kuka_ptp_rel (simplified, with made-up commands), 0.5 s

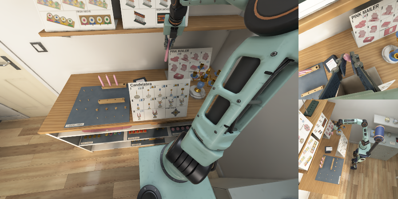R joints 49 22 56 89 -28 52 23, 633 -70 414, 48 -6 -87, -17 -99 -2, 15. Torso joints 438. Base. Head -7 53. Camera -6 127 716, 60 -7 -80, -11 -99 0

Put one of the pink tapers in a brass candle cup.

PTP_REL {A1 9.15, A2 0.33, A3 -1.94, A4 -5.06, A5 3.23, A6 3.51, A7 -5.47}
GRIP(7.9)
